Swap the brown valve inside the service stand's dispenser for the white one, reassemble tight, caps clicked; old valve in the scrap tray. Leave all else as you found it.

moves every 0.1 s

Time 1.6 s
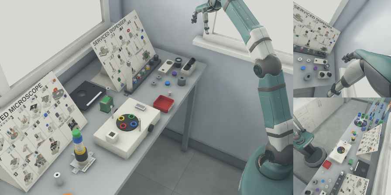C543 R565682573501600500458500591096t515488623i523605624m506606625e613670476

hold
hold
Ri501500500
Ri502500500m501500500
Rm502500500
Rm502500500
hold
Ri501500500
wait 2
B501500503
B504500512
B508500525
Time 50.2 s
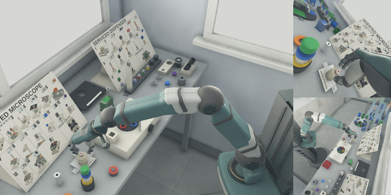C543 R435749439493600505400493502034t515523624i524572625m506572625e552671432

R537504484498500498500i500504500
R543508483498500498500
R546511483498500498500
R541514485498500498500
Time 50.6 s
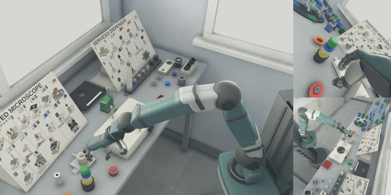C543 R454752431496600502400496502049t515515625i524579625m506579625e565664430

R534515488498500498500
R522516492
R511515496499500498500
R503509498
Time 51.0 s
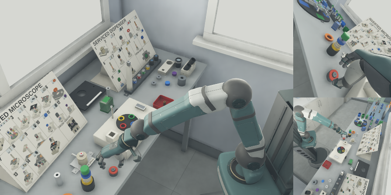C543 R465759428498600500400498502049t515515625i524579625m506579625e571661429

hold
R500500500500500500500
hold
hold
hold
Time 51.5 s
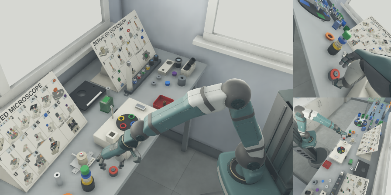C543 R465759428498600500400498502049t515515625i524579625m506579625e570661429

R500505500
R500510500
R500513500
R500513500t501507500i500495500m500495500
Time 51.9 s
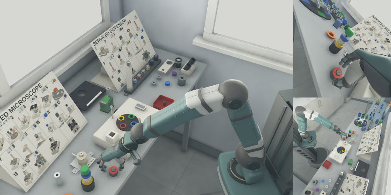C543 R465764427498600500400498502049t515515625i524579625m506579625e568662429

R500513500
R500512500t500507500i500495500m500495500
R500507500t500501500i500499500m500499500
Rt500505499i500498500m500498500
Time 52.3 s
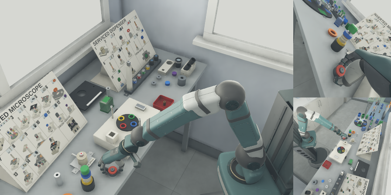C543 R465767427498600500400498502038t515521625i524574625m506574625e566663429

Rt500509498i499496499m500496499
Rt501513497i499494499m500494498
Rt501512497i499494499m500494498
hold
Rt501511498i500494499
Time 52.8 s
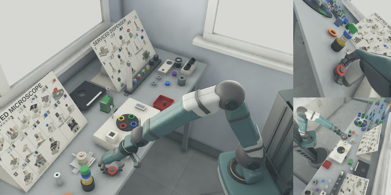C543 R465768427499600500400499502032t515524624i523572625m506572624e566663429

hold
hold
R499490500
R497480501
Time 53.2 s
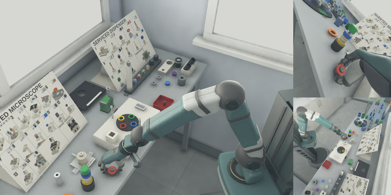C543 R465767427499600500400499502032t515525624i524572625m506572624e567663429

R490474504
R480473507500501500500
R467475511500502500500
R458478514500503500500
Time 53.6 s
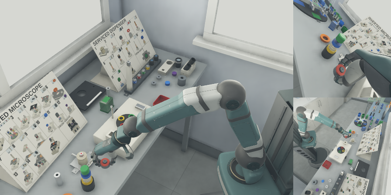C543 R456755430498600500400498504032t515525624i524572625m506572624e565664429

R455481517500503500500
R456484518500503501500
R461489516500502501500
R468495514500502501500
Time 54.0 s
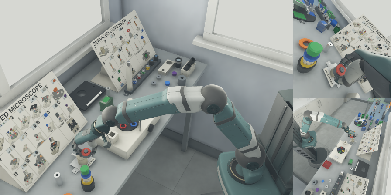C543 R440748436499600500400499508032t515525624i524572625m506572624e552671432

R480502510
R490508505
R496506502
hold
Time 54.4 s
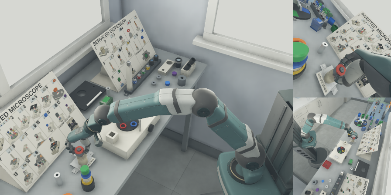C543 R432750440498600500400498509032t515525624i524572625m506572624e547675433

hold
hold
R502503501
R503506501
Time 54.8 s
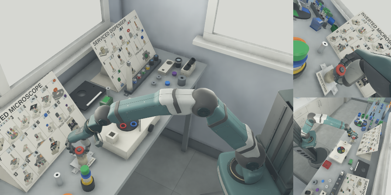C543 R432751440498600500400498509032t515525624i524572625m506572624e547675433

R502508501
R501509500
R500509500
R500508500t501508498i499496499m500496499
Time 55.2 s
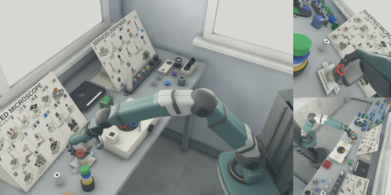C543 R432755440498600500400498509032t515525624i524572625m506572624e547676433

Rt500503500i500499500m500499500
R500501500t500499500i500501500m500501500
Rt500497500i500503500m500503500
Rt500495500i500505500m500505500
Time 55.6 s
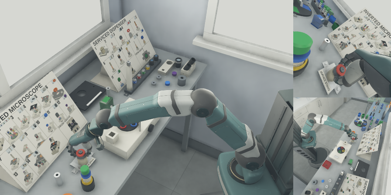C543 R432755440498600500400498509036t515522624i524574625m506574625e546676433

Rt500496500
Rt500496500i500502500m500501500
Rt500497500m500500501
hold
Rt500498500m500501500
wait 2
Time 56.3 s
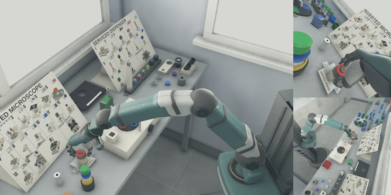C543 R432755440498600500400498509045t515517624i524577625m506577625e546676433

R500490500t500496500i500504500m500503500
R500479499
R502473495
R503474488500498499500
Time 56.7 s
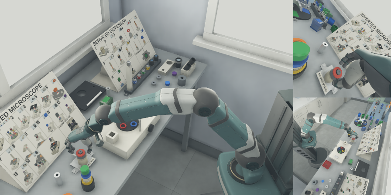C543 R433748439498600500400498509051t515513624i524580625m506580625e548674433

R506473476500496499500
R509473465500494500500
R512474459500493500500
R514478458500493500500
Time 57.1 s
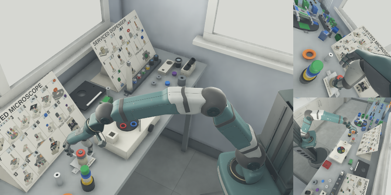C543 R436736426498600500400498501052t515513624i524580625m506580625e553670428

R513484462500494500500
R511490469500495500500
R507500480500497499500
R504507489
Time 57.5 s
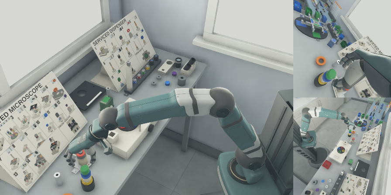C543 R441732413498600500400498493052t515513624i524580625m506580625e558668425

R501506495500499500500
R500502498
hold
hold
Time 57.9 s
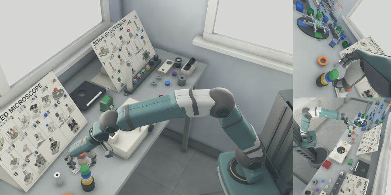C543 R441734412498600500400498492052t515513624i524580625m506580625e558668425

R500507499
R500513499
R500517500
R500518500
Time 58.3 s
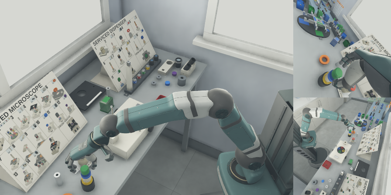C543 R441739412498600500400498492052t515513624i524580625m506580625e557668425

R500519500
R500518500t500506500i500495500m500495500
R500516501
R500512501m500495500
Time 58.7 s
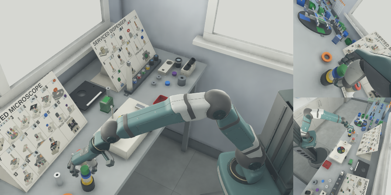C543 R441747412498600500400498492043t515518624i524576625m506576625e555669424

R500507500t500504500i500495500m500495500
Rt500504500i500495500m500496500
Rm500497500
Rt500509500i500496500m500495500
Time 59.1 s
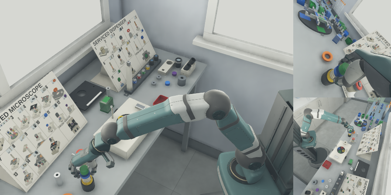C543 R441748412498600500400498492035t515521624i524571625m506571625e555669424

Rt500504500i500496500
Rt500498500i500496500m500500501
Rt501503499i499499500m500498499
Rt501510498i499498499m500496498
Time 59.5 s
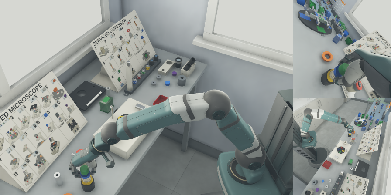C543 R441748412498600500400498492033t515521624i524570625m506570625e555669424

Rt501514497i499498499m500495498
Rt501510498m500497499
Ri499496500m500495499
hold
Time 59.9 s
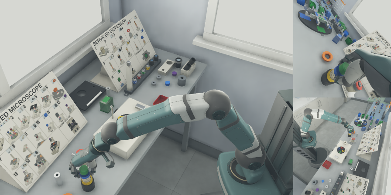C543 R441748412498600500400498492032t515524624i524570625m506570625e555669424

hold
R500490500t500509499i500495499
R500479500t500510498
R501467500
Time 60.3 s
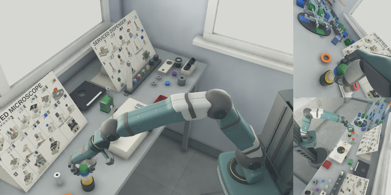C543 R441742412498600500400498492031t515523624i524570625m506570625e556669424

R500460501t501511498m500494498
R498454504500501500500t501512498i499495499
R496454510500502500500
R492462520500504500500t501513497
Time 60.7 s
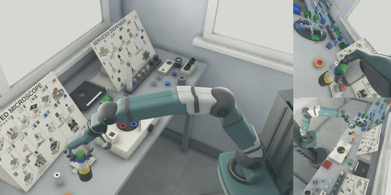C543 R441725414498600500400498494031t515524624i524570625m507570625e558667425

R488472529500505500500
R485482539500507500500
R485489544500508500500
R487496542500507500500
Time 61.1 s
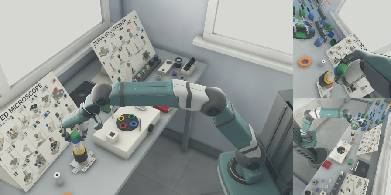C543 R434716431499600500400499505031t515524624i524570626m507570625e553671429

R490501535500506500500
R494506523
R498510512
R500507505500501500500
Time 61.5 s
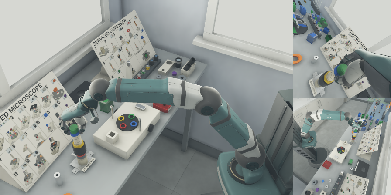C543 R432719440499600500400499509031t515524624i524570626m507570625e550673433

R500502502
hold
hold
hold
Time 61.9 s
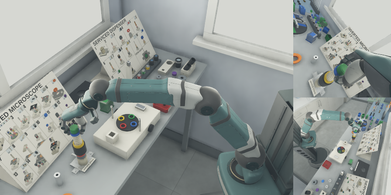C543 R432719440499600500400499510031t515524624i524570626m507570625e549673433

R501502500501499501500
R502505500
R502508500
R501512500
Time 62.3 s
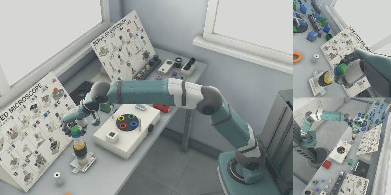C543 R432722440498600500400498509031t515524624i524570626m507570625e551672433

R500513500
R500513500
R500511500
R500510500
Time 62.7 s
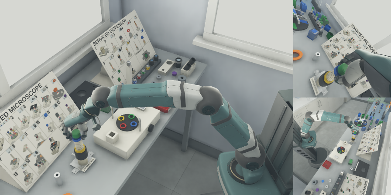C543 R432728440498600500400498509031t515524624i524570626m507570625e550673433

R500508500
R500507500
R500504500
hold
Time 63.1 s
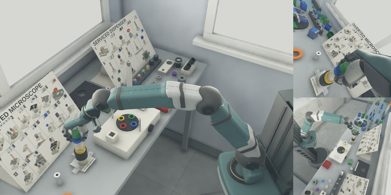C543 R432730440498600500400498509031t515524624i524570626m507570625e550673433

hold
R500501500t500510498m500495499
Rt500504499i500498499m500498499
Rt500499500i500501500m500501500
Rt500497500i500503500m500503500
Rt500496500i500505500m500505500
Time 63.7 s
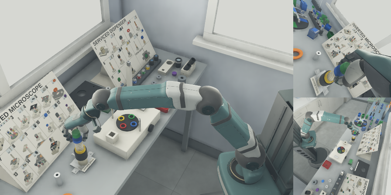C543 R432730440498600500400498509034t514522624i524571625m507571625e550673433

Rt501492500i500508500m500509500
Rt501494500m500506500
hold
Rt500499500i500501500
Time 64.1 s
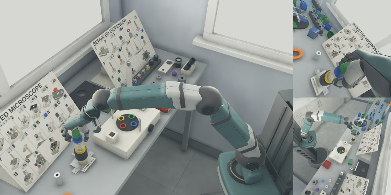C543 R432731440498600500400498509048t515515624i524579625m507579625e550673433

hold
R500500501499501500500t500496500i500504500m500504500
R500499505495508501500t500484500i500516500m500516500
R501499510490515503500t500482500i500518500m500518500
R503500513487520505500
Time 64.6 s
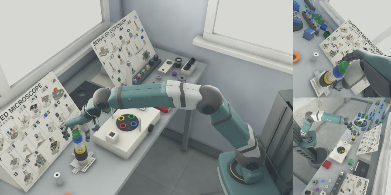C543 R432730442496600493402497521074t515503625i524592626m507592626e551672433

R505502513485522505500
R509505510484522505500
R513508507484522505500
R517511503483521506500
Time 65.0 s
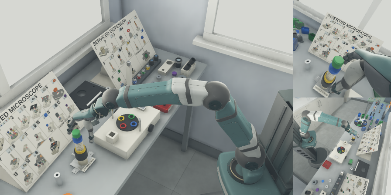C543 R435732445482595473415499552086t515496624i524597625m507597625e557668435

R521515499482521506500
R522517497482520505500
R522518496481520505500
R520520493481520506500
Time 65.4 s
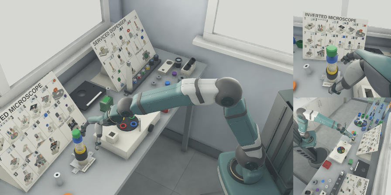C543 R444739443463582457434510575086t515496624i524597625m507597625e566663433

R517521489481518507500
R512521486481517507500
R507521485482515507500
R504518487485511506500
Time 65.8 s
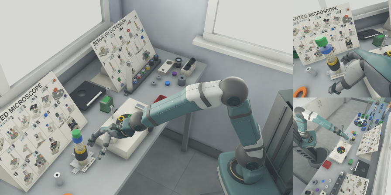C543 R449747438443563448453527584086t515496624i524597625m507597625e569662432

R503513490489507504500
R502507494494504502500
hold
hold
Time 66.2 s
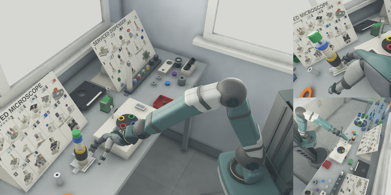C543 R449750435436555446458534584086t515496624i524597625m507597625e568662431

hold
R493495512500502500500
R483491523500504500500
R461493517500502500500
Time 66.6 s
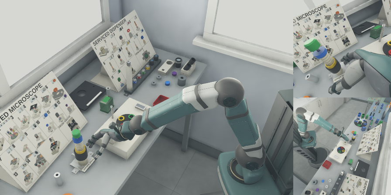C543 R446749439435555448460534585086t515496624i524597625m507597625e566663433

R447498503500499500500
R468506485500496500500
R501508474500495500500
R524504483500497501500
